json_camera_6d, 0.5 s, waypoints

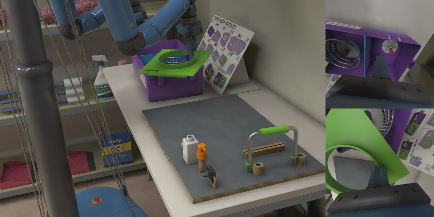R 119 -234 1583, 13 87 48, 79 -38 48, 3. L -96 -340 1824, 25 86 45, -21 -41 89, 0. Base. Camera 1487, -6 -90 -43
{"right": {"position": [0.119, -0.234, 1.583], "rotation": [-0.600, -0.318, 0.734, 0.790, -0.380, 0.481], "gripper": 0.003}, "left": {"position": [-0.096, -0.340, 1.824], "rotation": [-0.944, 0.319, -0.082, -0.215, -0.408, 0.887], "gripper": 0.000}, "base": [0.000, 0.000, 0.000]}

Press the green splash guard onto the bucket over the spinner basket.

{"right": {"position": [0.108, -0.256, 1.644], "rotation": [-0.064, -0.459, 0.886, 0.994, -0.108, 0.016], "gripper": 0.000}, "left": {"position": [-0.097, -0.341, 1.824], "rotation": [-0.944, 0.320, -0.083, -0.216, -0.406, 0.888], "gripper": 0.000}, "base": [0.000, 0.000, 0.000]}
